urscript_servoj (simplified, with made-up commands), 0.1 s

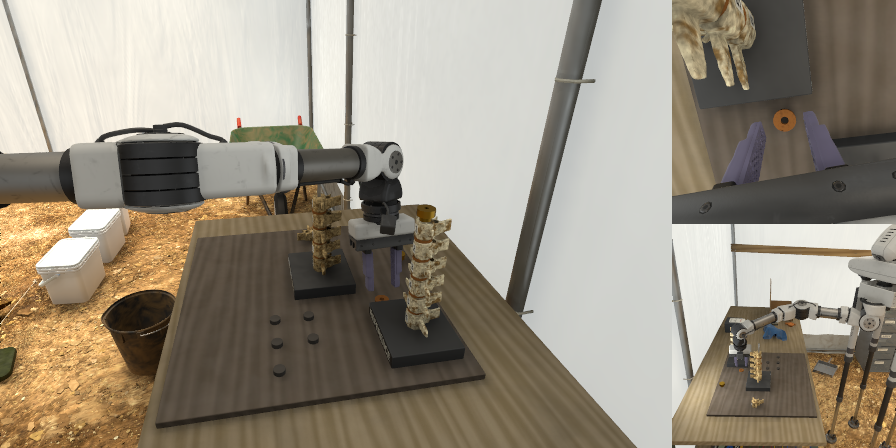R joints 52 94 -107 52 -87 85 121, 820 -344 58, -11 -18 -98, -86 51 0, 39. Torso joints 678. Base. Camera 293 -732 502, 64 62 -45, 70 -72 0
servoj([0.9046, 1.6434, -1.8631, 0.9148, -1.5125, 1.4914, 2.1062])
rq_move(163)
set_torso([0.678])
set_base([0.000, 0.000, 0.0000])

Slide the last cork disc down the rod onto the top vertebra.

servoj([0.8989, 1.6249, -1.8717, 0.9039, -1.5200, 1.4750, 2.1048])
